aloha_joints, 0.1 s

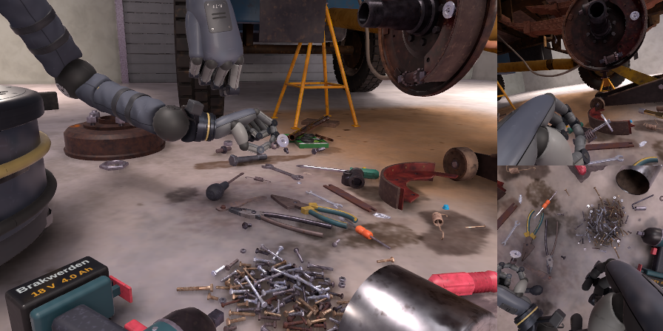R joints 82 -2 -85 68 -91 77 -60, 508 184 290, -40 68 -61, 46 -43 -78, 22, tips 17 21 106, 17 73 107, 6 43 74, -10 40 66, -22 39 59. L joints 4 38 -29 93 -53 -49 127, 590 368 134, 78 3 -63, -46 -65 -61, 0, tips 17 -38 107, 19 -51 108, 7 -45 62, -10 -43 56, -22 -42 50. Torso joints 25. Camera 674 -421 327, -17 94 -29, 98 18 1
[0.070, 0.666, -0.504, 1.625, -0.930, -0.858, 2.224, 0.00, 0.017, -0.038, 0.107, 0.019, -0.051, 0.108, 0.007, -0.045, 0.062, -0.010, -0.043, 0.056, -0.022, -0.042, 0.050, 1.435, -0.032, -1.487, 1.179, -1.583, 1.348, -1.049, 0.23, 0.017, 0.021, 0.106, 0.017, 0.073, 0.107, 0.006, 0.043, 0.074, -0.010, 0.040, 0.066, -0.022, 0.039, 0.059, 0.025]

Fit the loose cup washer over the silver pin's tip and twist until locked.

[0.203, 0.720, -0.552, 1.503, -0.657, -0.735, 2.056, 0.00, 0.021, -0.061, 0.090, 0.025, -0.029, 0.089, 0.007, -0.045, 0.062, -0.010, -0.043, 0.056, -0.021, -0.042, 0.050, 1.436, -0.032, -1.486, 1.179, -1.582, 1.349, -1.049, 0.22, 0.017, 0.021, 0.106, 0.017, 0.072, 0.107, 0.007, 0.043, 0.074, -0.010, 0.040, 0.066, -0.022, 0.039, 0.059, 0.024]
